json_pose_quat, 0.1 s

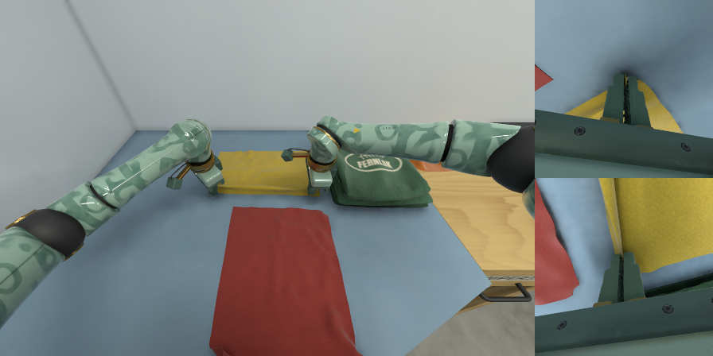R 580 -134 844, 14 -1 -99, 99 0 14, 3. L 580 166 841, 14 0 -99, 74 67 10, 4. Base. Head 0 45. Camera 183 0 1292, 71 0 -71, 0 -100 0
{"right": {"position": [0.580, -0.134, 0.844], "rotation": [0.052, 0.704, 0.706, 0.048], "gripper": 0.003}, "left": {"position": [0.580, 0.166, 0.841], "rotation": [0.064, 0.408, 0.910, 0.027], "gripper": 0.004}, "base": [0.000, 0.000, 0.000], "head": [-0.001, 0.787]}

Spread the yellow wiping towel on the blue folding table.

{"right": {"position": [0.580, -0.135, 0.842], "rotation": [0.052, 0.704, 0.706, 0.047], "gripper": 0.005}, "left": {"gripper": 0.006}, "head": [-0.001, 0.798]}
